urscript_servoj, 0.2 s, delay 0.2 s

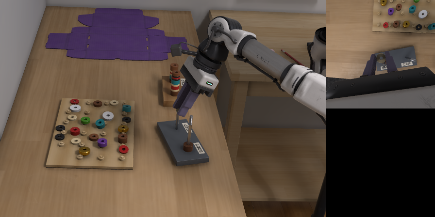R joints -93 101 69 131 91 88 -66, 628 176 153, 39 18 -90, 42 -91 0, 25. Torso joints 580. Base. Camera 570 1344 866, 7 -85 -52, -99 -12 6
servoj([-1.6156, 1.7648, 1.2049, 2.2912, 1.5829, 1.5278, -1.1495])
rq_move(197)
set_torso([0.580])
set_base([0.000, 0.000, 0.0000])

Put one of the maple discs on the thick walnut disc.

servoj([-1.6258, 1.7629, 1.1981, 2.3087, 1.5723, 1.5319, -1.1569])
rq_move(211)
